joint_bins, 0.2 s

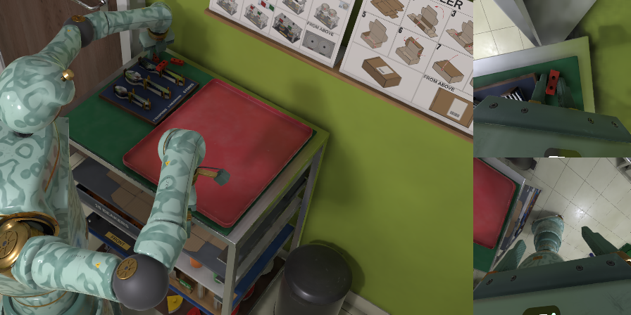R joints 132 38 -99 116 -96 110 -140, 387 -142 1151, 0 0 -100, 0 -100 0, 110. L joints 59 74 -58 53 99 -95 119, 389 724 886, -10 24 -96, 94 35 -1, 21. Torso joints 322. Base. Camera 300 -908 2225, 17 64 -75, 98 -17 7

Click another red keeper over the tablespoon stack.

128 128 128 128 128 128 128 255 128 127 128 126 128 128 127 17 128 128 128 128
